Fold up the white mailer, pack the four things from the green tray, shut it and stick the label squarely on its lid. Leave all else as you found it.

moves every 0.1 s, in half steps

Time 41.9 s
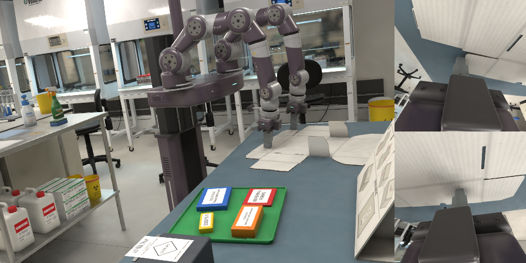C514 R555620623489597521442511419000e542498616 L591620674485597518443506418000e587496674

L493472492
L490470489
L489470485
L485470482
L482470477
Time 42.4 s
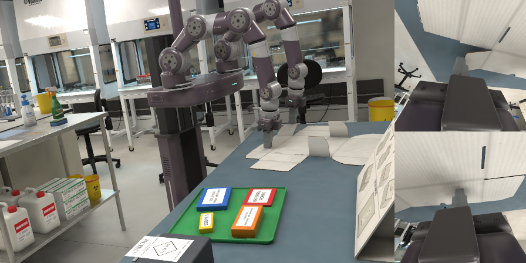C514 R555620623489597521442511419000e542498616 L589612672485597518443506418000e584490674

L477470470495502504500
L473472463491500505500
L468478454490500508500
L465484453490500508500
L467492452490500508500
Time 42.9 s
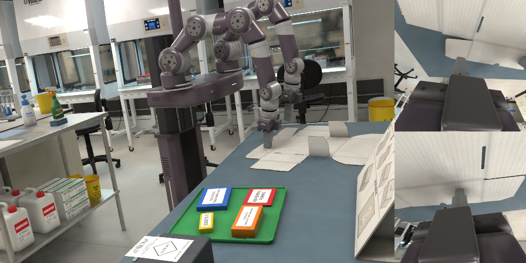C514 R555620623489597521443511419000e542498616 L582606662481598512442499418000e578485672

L465502453490500508500
L467512452488500508500
L468522456488500508500
L473532463489500506500
R496510499 L476538468491500505500
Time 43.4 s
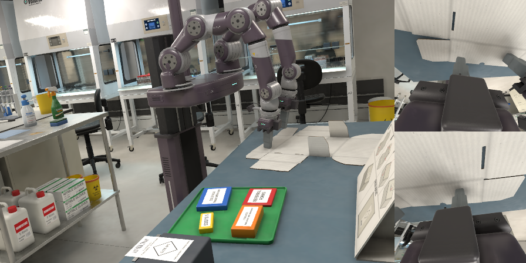C514 R555620623489597521443511419000e542498616 L575612652476597504443489419000e576489667

R487490487499500503500 L485536475
R475470470496500506500 L489532487497500503500
R455468441492500507500e486476490 L493526492e508524485
R434480417488500508500 L494520496
R424490405488500508500 L496512499
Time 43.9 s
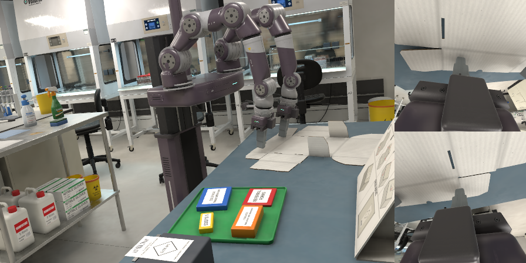C514 R545615609485598515442504419000e537493610 L573620648474596502443486419000e577497663

R426494405489500510500
R441504425491498510500
R459512448492498507500
R479510475
R493502492496500501500
